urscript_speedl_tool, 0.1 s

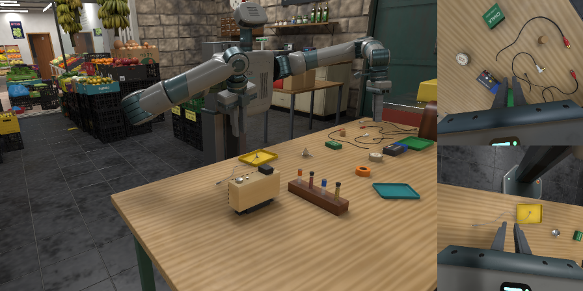R 62 317 1007, 5 95 29, 83 -20 51, 20. L 681 362 1256, 7 99 -8, 5 8 100, 12. Base. Camera 479, -1 34 94, 100 4 0

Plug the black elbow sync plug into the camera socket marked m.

speedl(in_tool([-0.053, -0.148, -0.149, 0.13, -0.25, -0.11]), a=5) # right
rq_move(215) # right
speedl(in_tool([-0.095, 0.139, 0.145, 0.04, -0.05, -0.52]), a=5) # left
rq_move(231) # left
set_base([0.000, 0.000, 0.00])
